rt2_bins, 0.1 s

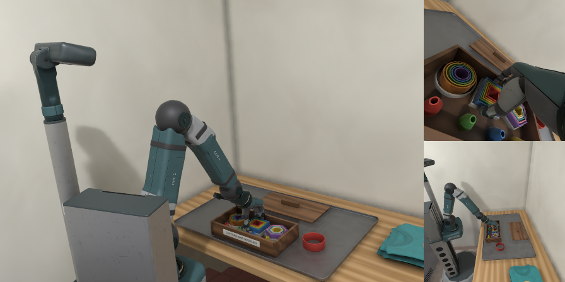R 485 -141 49, 12 0 -99, 91 -40 11, 44, tips 15 7 124, 15 88 125, 7 44 66. Camera -779 -575 780, 87 40 -29, 39 -92 -8

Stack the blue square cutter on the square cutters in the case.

0 128 127 130 128 128 128 127 128 126 128 128 129 128 128 128 128
